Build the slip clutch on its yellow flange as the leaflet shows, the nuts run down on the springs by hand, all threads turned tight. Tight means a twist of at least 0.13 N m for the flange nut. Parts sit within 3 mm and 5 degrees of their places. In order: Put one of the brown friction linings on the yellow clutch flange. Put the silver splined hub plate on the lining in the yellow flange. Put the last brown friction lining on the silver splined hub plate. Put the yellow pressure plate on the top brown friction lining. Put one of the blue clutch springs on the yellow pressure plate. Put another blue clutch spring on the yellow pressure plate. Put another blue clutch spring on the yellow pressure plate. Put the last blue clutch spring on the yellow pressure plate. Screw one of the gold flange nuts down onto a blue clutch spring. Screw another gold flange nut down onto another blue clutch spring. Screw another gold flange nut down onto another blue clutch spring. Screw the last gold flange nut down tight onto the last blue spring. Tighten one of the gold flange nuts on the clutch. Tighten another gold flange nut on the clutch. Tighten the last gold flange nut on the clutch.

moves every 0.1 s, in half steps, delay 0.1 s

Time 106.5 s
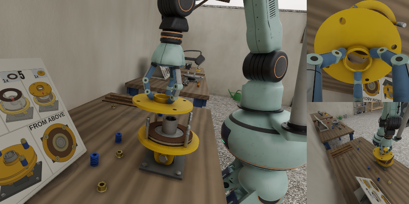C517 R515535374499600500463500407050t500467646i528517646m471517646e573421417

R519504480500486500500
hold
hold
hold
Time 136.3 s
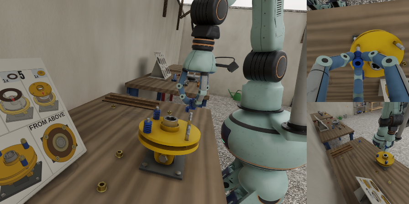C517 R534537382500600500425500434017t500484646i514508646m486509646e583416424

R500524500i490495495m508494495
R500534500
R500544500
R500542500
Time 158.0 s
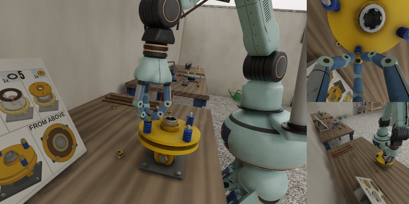C517 R501543362499600501516501401012t500486645i513507645m489507645e559431406

R500504498498610500500
R500504500500610500500
R500504498500610500500
R500504498500610500500
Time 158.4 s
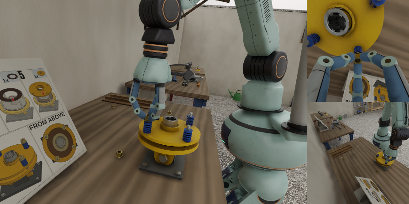C517 R501543362499600500438500421012t500486646i512506645m488506646e558431406

R500504500500610500500
R500504498500612502500
R502504498500610502500
R500502498500610500500
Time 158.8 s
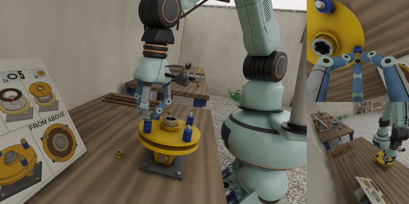C517 R501543362499600501400499493012t500486645i512507645m488506646e559431406

R500504498500610500500
R500504498500610502500
R500502498500610502500
R500504498498610500500
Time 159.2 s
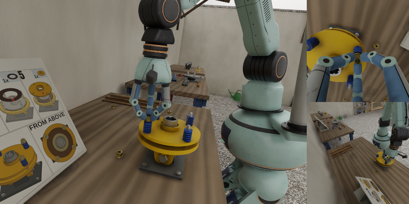C517 R501543362500600501427499568012t500486645i512507645m488507646e558431406

R500504498498610500500i489495494m511492494
R500502500500612500500
R500504500500610500500
R500504500500610500500
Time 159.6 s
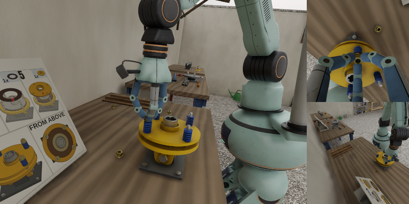C517 R501544362500600500501500600012t500486645i512508645m488507646e558431406

R500502500500608500500
R500504498502604500500
R500504498502564500500
R500502500500524500500
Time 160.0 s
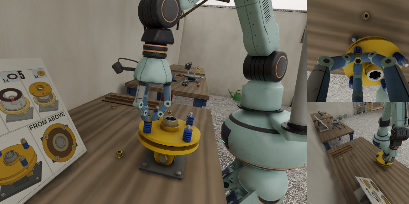C517 R501544362500600500563500578012t500486645i512508645m488507646e558431406

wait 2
Rt500507497i492495495m509494495
Rt500502499i497498499m503498499
Rt500499500i501501500m499500500
Rt500497500i503502500m497502500
Rt500497500
R500502500
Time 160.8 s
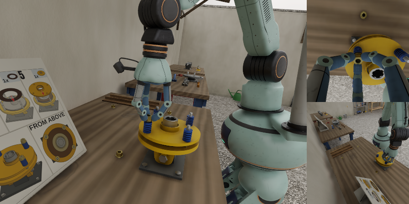C517 R501544362500600500565500576017t500484645i514509645m486508646e558431406

R500500500500492500500m498501500
R500500500500452500500t500498501i501500501
R500500500500408500500t500498501i502500501m498501501
R500500500500388500500t500498501
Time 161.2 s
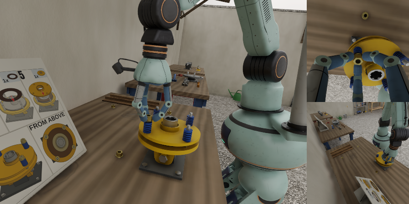C517 R501544362500600500544500590021t500482646i516510646m484509646e558431406

R500500500500386498500t500498500
R500500500500386498500m499501500
R500500500498386500500t500499500i501501501
R500500500498386500500
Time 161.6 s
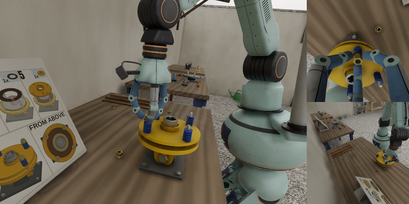C517 R501544362500600500460500592024t500480646i517510646m483510647e558431406

R500500500500384500500
R500500500500384498500
R500500500500384498500
R500500500500384500500
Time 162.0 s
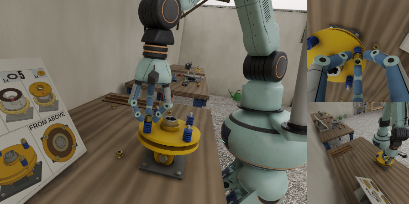C517 R501544362500600500404500528025t500479646i518510647m482510647e558431406

R500500500500386500500
R500500500500386498500
R500500500500386498500
R500500500500386500500
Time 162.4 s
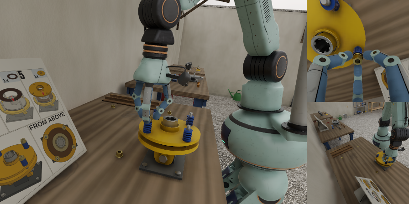C517 R501544362500600500417500444025t500479646i518510647m482510647e558431406

R500500500500386500500
R500500500500384498500
R500502500500384498500
R500502500498384500500
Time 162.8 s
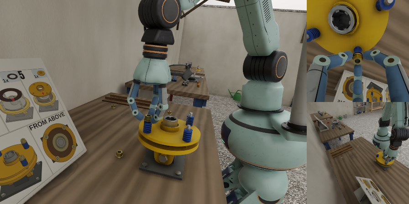C517 R501544362500600500501500400025t500479646i518510647m482510647e558431406

R500500500498386500500
R500498500500388500500
R500500500500384500500
R500500500500384500500
